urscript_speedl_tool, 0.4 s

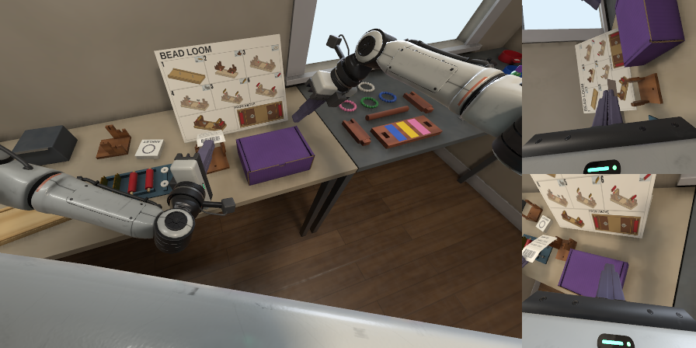R 112 407 506, -47 85 24, 84 34 42, 0. L -140 398 376, 4 21 98, 6 98 -21, 0. Base. Head 8 55. Camera 1355, 0 81 58, 100 0 0

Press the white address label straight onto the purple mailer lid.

speedl(in_tool([0.000, 0.000, 0.000, 0.00, 0.00, 0.00]), a=5) # right
rq_move(251) # right
speedl(in_tool([0.230, 0.024, 0.041, 0.07, -0.04, 0.00]), a=5) # left
rq_move(255) # left
set_base([0.000, 0.000, 0.000])
set_head([0.00, 0.00])
